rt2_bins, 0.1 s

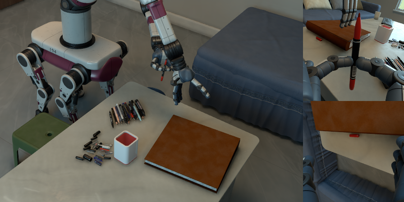R 838 -149 179, 51 2 -86, -85 -11 -51, 126, tips 0 -76 145, 23 74 146, 0 74 147, -23 74 147. L 606 -9 153, 65 -75 -10, -75 -66 9, 3, tips 0 13 129, 23 -89 140, 0 -8 132, -23 -77 145. Camera 1419 -1468 1240, -41 68 -61, 83 55 6

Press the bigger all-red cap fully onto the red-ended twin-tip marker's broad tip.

0 137 133 123 129 119 123 1 128 128 128 128 128 128 128 128 128 128 128 128 129 129 128 128 121 130 255 128 128 128 128 128 128 128 128 128 128 128 128
